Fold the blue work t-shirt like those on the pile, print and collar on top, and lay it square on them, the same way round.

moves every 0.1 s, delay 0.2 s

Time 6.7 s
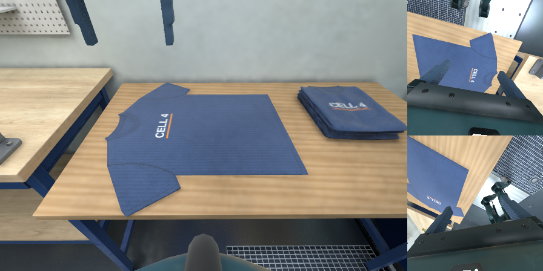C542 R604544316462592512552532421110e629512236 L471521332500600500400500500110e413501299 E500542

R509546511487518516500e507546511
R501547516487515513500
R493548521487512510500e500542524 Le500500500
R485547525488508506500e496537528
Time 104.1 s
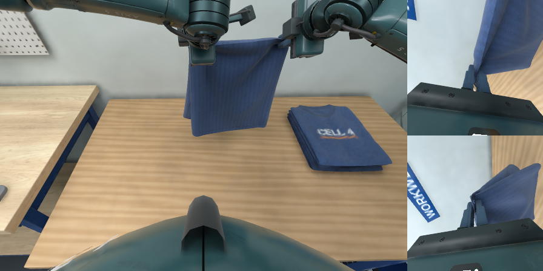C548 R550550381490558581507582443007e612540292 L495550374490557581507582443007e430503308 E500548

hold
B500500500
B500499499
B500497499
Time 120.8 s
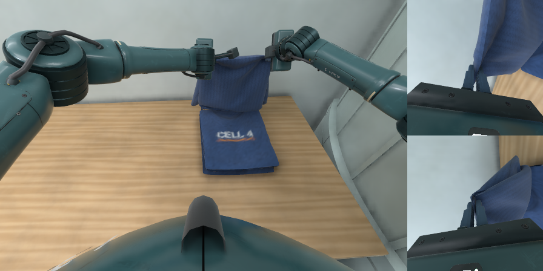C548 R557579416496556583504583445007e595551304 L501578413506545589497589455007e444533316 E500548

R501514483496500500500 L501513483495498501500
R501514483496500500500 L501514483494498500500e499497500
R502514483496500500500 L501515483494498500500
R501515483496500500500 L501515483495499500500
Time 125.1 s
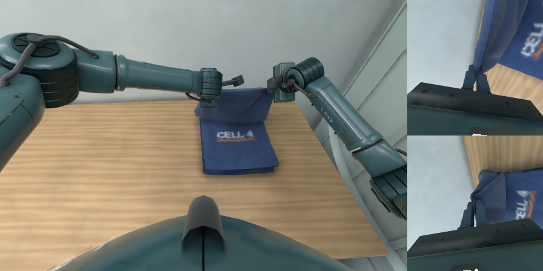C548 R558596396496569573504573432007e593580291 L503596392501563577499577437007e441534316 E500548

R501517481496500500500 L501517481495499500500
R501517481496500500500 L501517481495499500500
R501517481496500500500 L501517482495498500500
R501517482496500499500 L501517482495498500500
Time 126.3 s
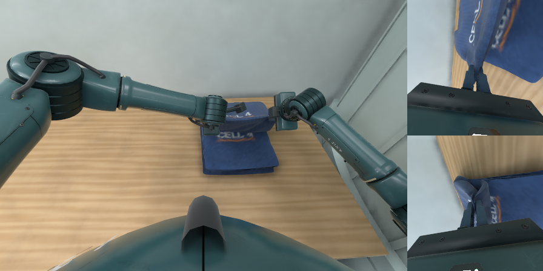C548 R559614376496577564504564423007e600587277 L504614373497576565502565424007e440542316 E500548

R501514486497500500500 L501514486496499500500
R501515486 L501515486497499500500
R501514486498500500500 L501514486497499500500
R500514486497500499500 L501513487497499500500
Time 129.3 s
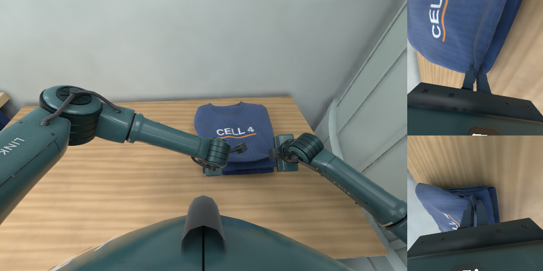C548 R561638353497586551505551414008e606592263 L505639350497586551505551414008e442554315 E500548

R500502499499500500512 L500501499500500500512
R500501499500500500500
R500498500501500500516 L500498500500500500510
R500496500 L500497500
R501497500500500500503 L500496500501500500500
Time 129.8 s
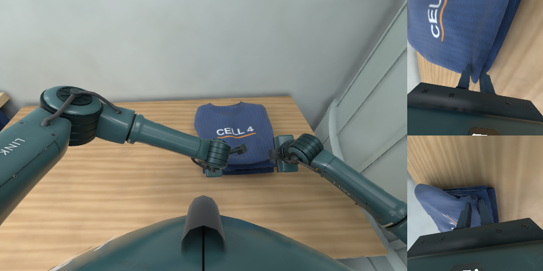C548 R561639352497586551505551414020e606592262 L505639349497586551505551414020e442554314 E500548

R501497498 L500496498
R500497496501500500500 L500497495
R500497492 L500497492
R501496490 L501496490501500500503
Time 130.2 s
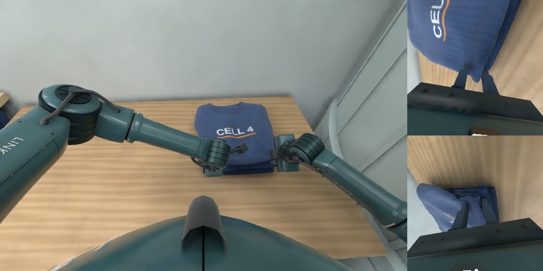C548 R561638352497586551505551414031e606591262 L505638349497586552505552415030e442554314 E500548

R501495488e505500491 L501495489
R500495488501500500503 L501495488501500500504
R500494489 L500494489
R501493491500500500506 L500493490500500500504
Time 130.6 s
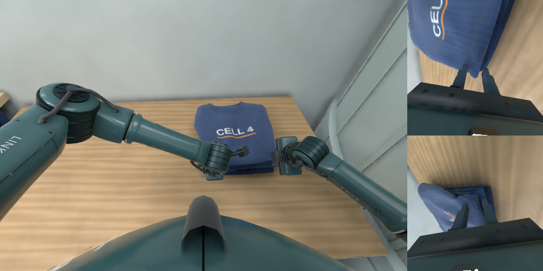C548 R561635347497585552505552415031e609591258 L505635344497585553505553415034e441553315 E500548

R501493492498500500500 L500493492498500500500
R501492493497500499504 L500492493496500500504
R502490494496500499500 L499490494495500500500
R502488494495500500504 L498488494495500500504
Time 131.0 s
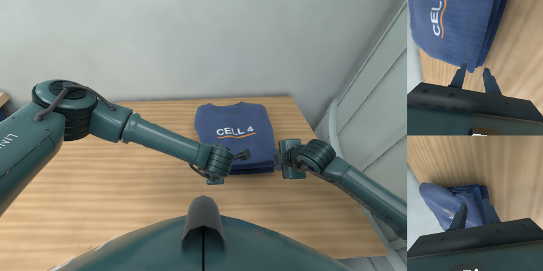C548 R561633344497585552505552415038e610589257 L505633341497585552505552415038e441551315 E500548

R503486495495500500500 L498487495495500500500
R503485496495500500504 L498485495495500500504e495488501
R504484497495500500500 L497484496495500500500e493487501
R504484497495500500500 L497484497496500500500e492488501
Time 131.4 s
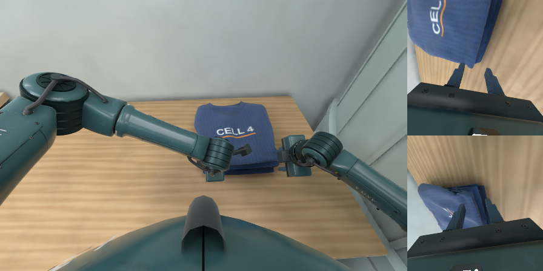C548 R562628341497589546505547412046e612587258 L505628338497589546505546411046e438548315 E500548

R502490498 L498491498497500500500e497492501
Le499497500
L500499500
hold
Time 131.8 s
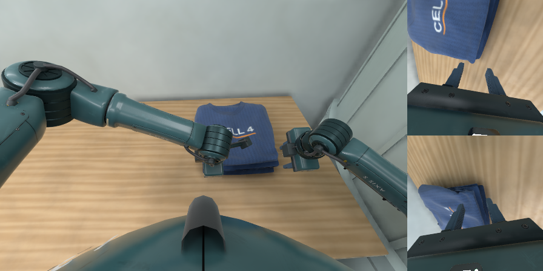C548 R564622340497591541505541409050e613584261 L504622337498591541505541409050e436543316 E500548

hold
hold
R500500501
L500501501
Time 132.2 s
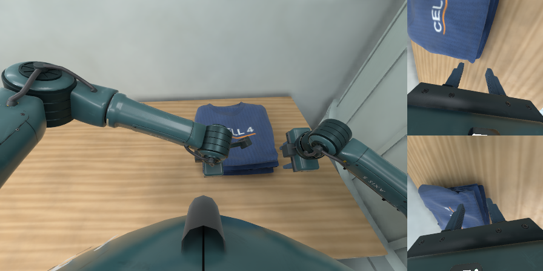C548 R564623340497591541505541409050e613585261 L504623337498591540505540409050e436544316 E500548

hold
hold
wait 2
R500499501500501500500 L499499501500499499500
R500498503500502501500 L499499503500498498500
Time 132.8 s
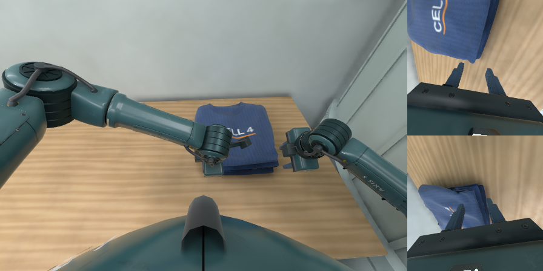C548 R564623340497591541505541409050e613585261 L504623337497591540505541409050e436544316 E500548

R500497504500502502500 L499498505500497497500
R501496506501503502500 L499498506500496496500
R501495507501504503500 L498497507499496495500
R501494508501505504500 L498497508499495495500
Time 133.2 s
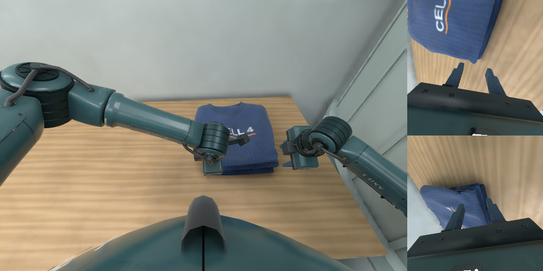C548 R564622342497591541501541409050e612585262 L503622339500591540510540409050e434544316 E500548

R501493509501505504504 L498497510499494494500
R502491511502506504500 L498496511499493493500
R502490512502506505497e496504505 L497495513499493492500
R502490513502507506500 L497495514499492491500
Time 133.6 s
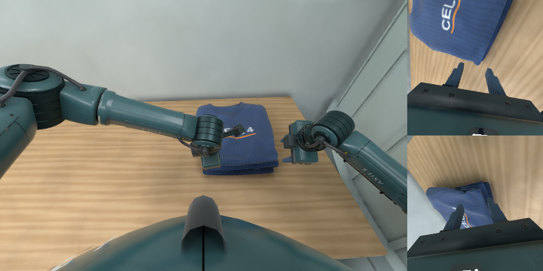C548 R564620345495590543494543410054e612585263 L503621342504592539519538410050e431545315 E500548

R502490514502508506500 L497495515499491490504
R502488516502509506500 L497494517499490489500
R502487516502509507500 L496493518498490489500
R502486517502510508500 L496492518498489488497
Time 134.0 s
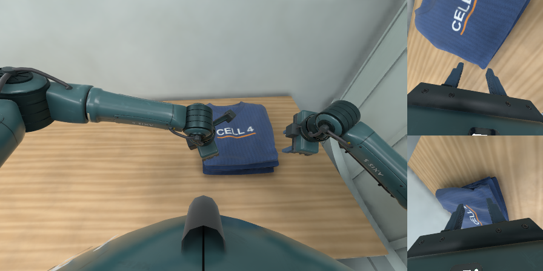C548 R565614351492588546479544413051e609586266 L501618349512591539537532413054e424546314 E500548

R503487517502510508504 L496492519498489488500
R503485519503510508500 L496492520499488488500
R503485520503511508500 L496492521499488487500
R504484520503511508497 L496492522498487486500e489502496
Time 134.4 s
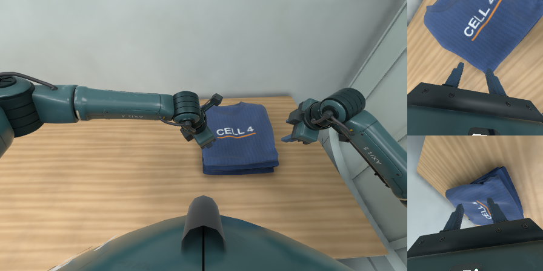C548 R566609358489586550464543417055e608586268 L500615356520590539553523418051e420547313 E500548

R504484520503511508500 L496492523498487486500
R503484521503512509500 L495491524498487486500
R503484521503512509500 L495491523498487486505
R503484521503512509500 L495490523498487486500
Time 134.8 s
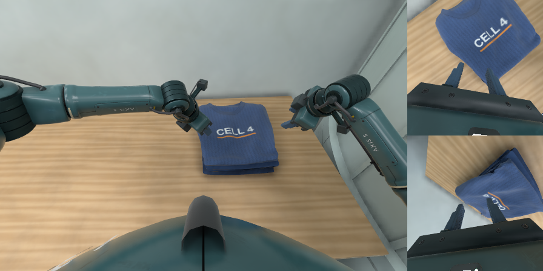C548 R568602366488583555446541427052e605586273 L498612365530586541570509430051e416549311 E500548

R504483521503512509500e488501512 L495490523499487486500
R504483521503512509500 L495490524499486485500
R504484521503512509505 L495490524498486485500
R504483521503512509500 L494491524498487486500
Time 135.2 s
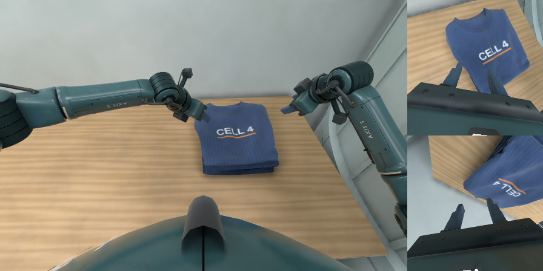C548 R569595376487578561427534441052e599586280 L496607376540579546584489446056e413552309 E500548

R504484521503511509500 L494490523498487487500
R504484520503511508500 L494491523498487486503
R504485519503511508505 L495491522499488487500
R504485519503511508500 L495491522499488487495
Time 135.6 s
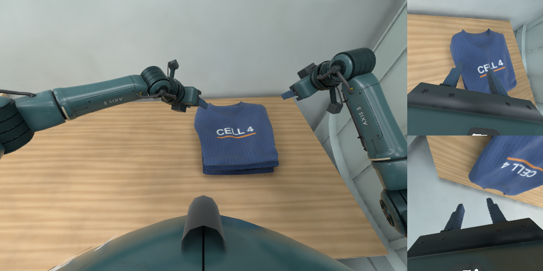C548 R571588385488574566415526455054e595585285 L493604385546572552588470464059e412555308 E500548

R504485518503511508500 L495491521499488488496
R504485518503510507500 L495492520498489488500
R503487516502509507500 L495492519499490489500
R503488515502509507500 L496493517499490489500
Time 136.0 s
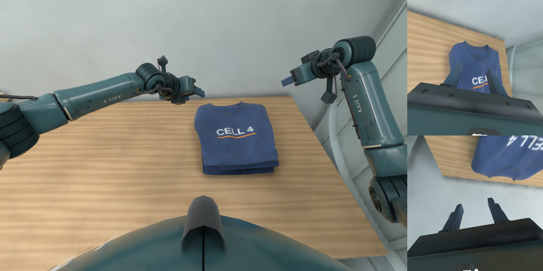C548 R573582392490570571406518469057e591582290 L491600394549565558586454479055e413557308 E500548

R503489515502509506503 L496493516499490490500
R503490514502508505500e500490508 L496493516499491491500
R503489512502507505500e505488506 L495494515499492492500
R503491510502506505496e503490505 L497495513499493492500
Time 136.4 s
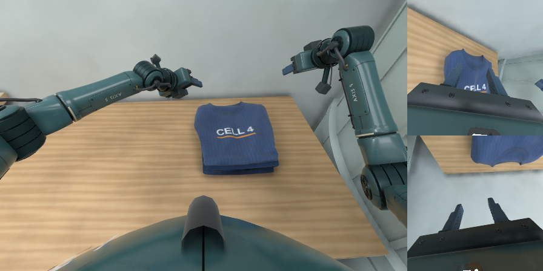C548 R574577399493567574402510482060e589579295 L490597401549559564580441492055e415559308 E500548

R502492510502505505500 L497495511499494493500
R501493509501505504500 L497496510499495494500
R502494507501504503500e501493505 L497497509500495495500
R502495505501503502500e504493503 L498497507500496496500
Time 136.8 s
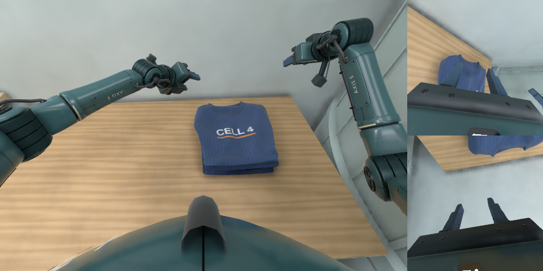C548 R575574402494565576401504489056e589576296 L488595406550555567575434499055e417560308 E500548

R502496504501503502500e505494502 L499498505500497497500
R501498503 L499498504500498498500e501497501
R500499502500501501500
hold
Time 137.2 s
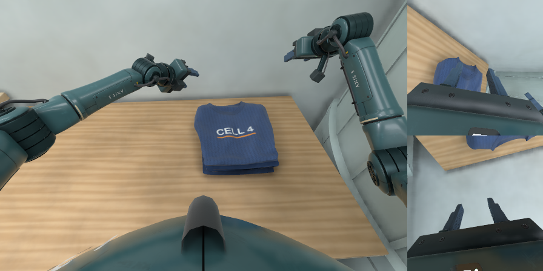C548 R576572405495564576400500494056e590573298 L488594409549552570571430503055e418560309 E500548

hold
L500500500
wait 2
R500503500e500504500 L500503500e500503500
R500509500e500510500 L500509500e500509500
R500517501e500517500 L500517500e500517500
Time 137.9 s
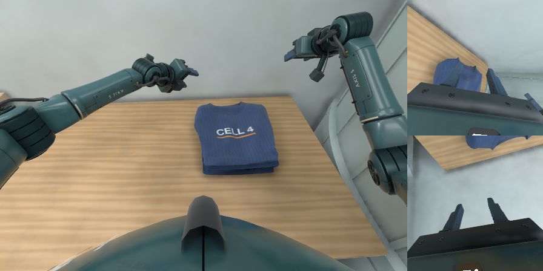C548 R576572405495564576400500494056e590573298 L487594409549552570571430503055e418560309 E500548

R500522501e500521500 L500522500e500522500
R500527500e500525499 L500527500e501525500
R500528500e500525498 L500528500e502525500
R500523500e500522499 L500524500e501522500
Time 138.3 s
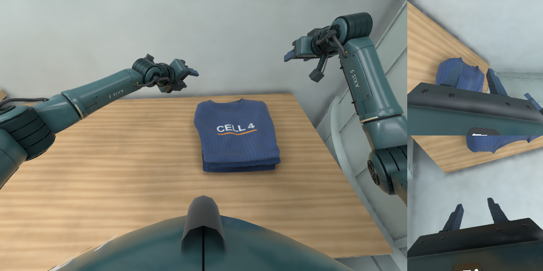C548 R576572405495564576400500494056e590574298 L487595409549552570571430503055e418561309 E500548

R500520500e500520500 L500520500500499499500e500520500
R500520500e500521500 L500520500e500520500
R500522500e500522500 L500521500e501522500
R500522500e501522500 L500521500e501522500
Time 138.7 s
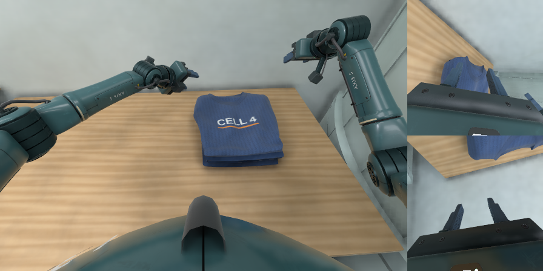C548 R576573405495564576400500494056e590575298 L487596409549552570570429504055e418562309 E500548

R500521500e501521500 L500521500e500521500
R500521500e500522500 L500521500e500521500
R500521500e500522500 L500521500e500521500
R500521500e500522500 L500521500e500521500
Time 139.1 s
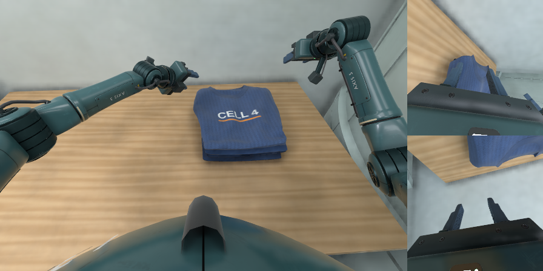C548 R576573405495564576400500494056e590573298 L487596409549552570570429504055e418561309 E500548

R500520500e500521500 L500520500e500521500
R500518500e500520501 L500518500e500520500
R500512500e500516502 L500513500e499516501
R500505500 Le500508502
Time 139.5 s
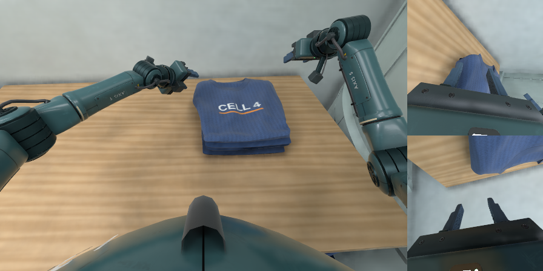C548 R576573405495564576400500494056e590574298 L487595409549552570570429504055e418561309 E500548

hold
hold
hold
R500502500
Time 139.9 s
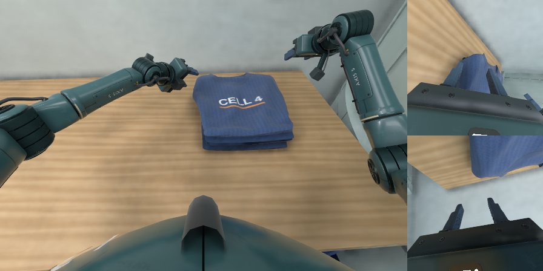C548 R576571405495564576400500494056e590572298 L487593409549552570570429504055e418559309 E500548

R500501500500501500504 L500500500500501501505
R501503500500502504500 L498499498504504505500
R501505501499503508500 L496498496507507509500
R502507501498504509500 L495498495509509512500
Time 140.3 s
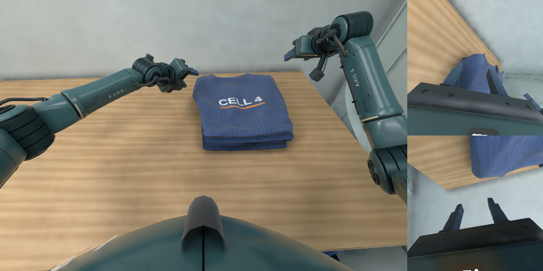C548 R576572405496564576400499495060e590573298 L487594409549552570571430503060e417559309 E500548

R501507501498504509500 L495497496510510512500
R502507500498504510500 L495498496510510512500
R502507501498504510500 L495499495509509512500
R502507501498504510500 L496499496510509512500
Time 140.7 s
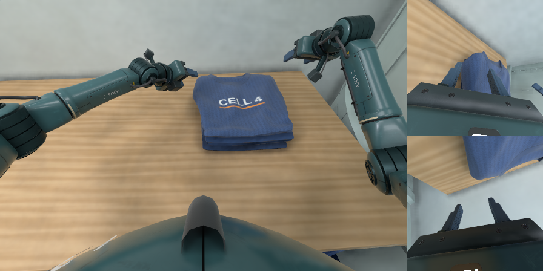C548 R576574405492565575401488500060e589573298 L486593407549551570580441487060e415558308 E500548

R501508501498504510500 L496499496510510512500
R501508501498504510500 L496499497509510512500
R501507501498504510504 L497498497509509512504
R501507501498503509500 L498499497510509512500
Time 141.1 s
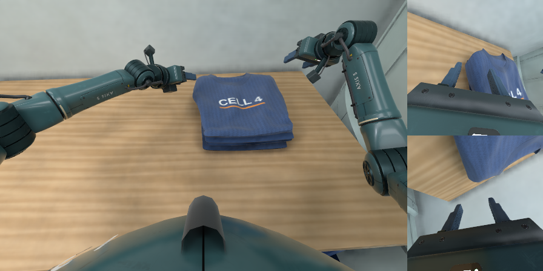C548 R577577406486566574404472507060e588575298 L483592405550550571586461466060e410555307 E500548

R502507501499504509500 L497500498510509512500
R501507501499504510500 L498500499509510512500
R501508501498504510500 L499499499509510512500
R502508501498504509500 L499500499510510512500
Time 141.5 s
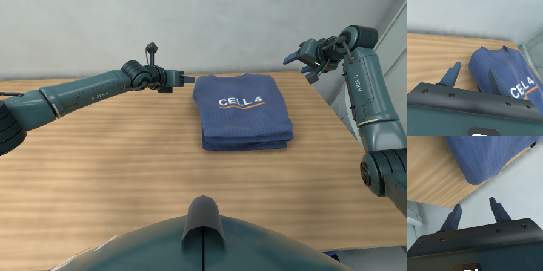C548 R578580406481565574410459512064e588576297 L482592404551549571585482451064e409553307 E500548

R502508501498504509500 L500501499510509512500
R502508501498503508500 L500501500509509512500
R501508501498503508500 L500501500509509512500
R501508501499503508500 L499501500510509512500e500490502
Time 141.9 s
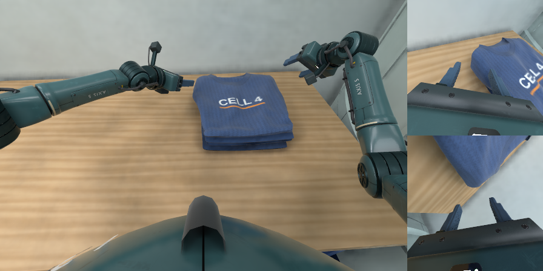C548 R578583407476564573417448519064e587577297 L482592404552548570579505439064e408551307 E500548

R501508501499504509505 L499502500510510512504
R502509501498504509500 L500502500509510512500
R502509502498503508500 L500502500509509512500
R502509502498503508500 L500503500510509512500
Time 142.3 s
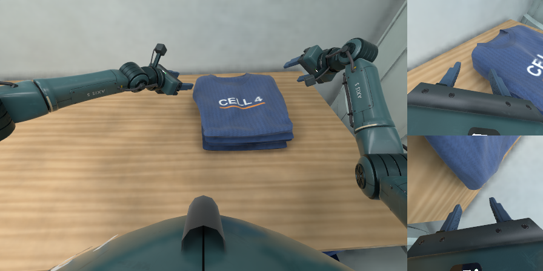C548 R579587407472562573425438524068e586578297 L482592404554548570567527430068e409547308 E500548

R501508501499503508500 L500503500510510512500
R501508501499504509500 L500504500509510512500
R502509502498504509500 L500503500509509512500
R501509502498503509500 L500503500510509512500
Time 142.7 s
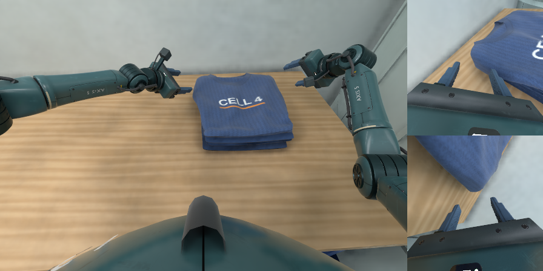C548 R579590408468561573433431528069e585578297 L482593404555547569553544428068e409546309 E500548

R501508501499503508500 L500504501510509512504
R500509501498504508500e494503500 L500504500509510512500
R500509502498504508504e494502501 L500504500509510512500
R500508502498503508500e495501501 L499504500510509512500
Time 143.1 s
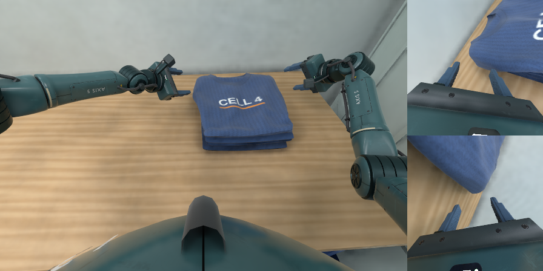C548 R580594408464558573445424533069e584579297 L482595404556548568531564430072e410546309 E500548

R501507501499503508497 L500505500510509512500
R500507501499503507500 L500504501509509511500
R500508502499503506500 L500505501508508510503
R499508502499502505500 L501506502508508510500
